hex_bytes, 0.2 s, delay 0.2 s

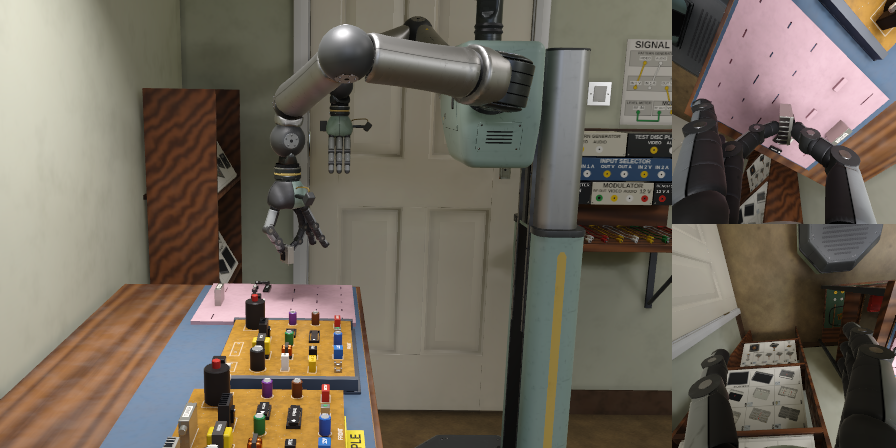R 12 215 1995, 0 100 0, 0 0 -100, 126, tips 0 -75 145, 23 74 147, 0 74 147, -23 74 147. L -104 336 1461, 0 100 0, -84 0 -54, 10, tips 0 16 144, 23 -85 142, 0 -12 146, -23 -79 144. Base. Camera 1237, 0 19 98, 100 -1 0

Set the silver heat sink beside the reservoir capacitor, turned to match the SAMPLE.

800800800800800800000800800800800800800800800800800800800940A707DB7FE7FC3B8FFF800800800800800800800800800800800800800800800
